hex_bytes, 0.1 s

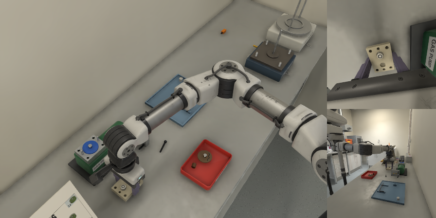R -89 843 436, 1 100 0, -78 1 62, 58. Base. Camera 866, 2 75 66, 100 -3 0

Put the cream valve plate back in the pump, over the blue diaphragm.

7FD7FE6F780080080090B800800800
